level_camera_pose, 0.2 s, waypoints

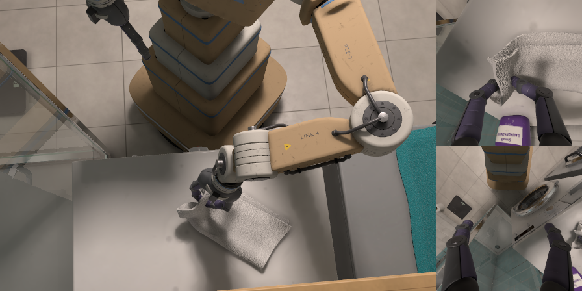R -203 867 450, 0 100 0, 76 0 -65, 126, tips 0 -74 146, 0 74 147. L -29 1028 124, -29 94 -17, 86 17 -49, 2, tips 0 9 145, 0 -10 147. Camera 1935, 0 97 24, 100 0 0
R449717362500600500576500435126t500500500i500500500 L493757281471594483586517451002t500500500i500500500

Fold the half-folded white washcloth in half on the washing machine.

L495754280459591490582532453000t500485493i500526485
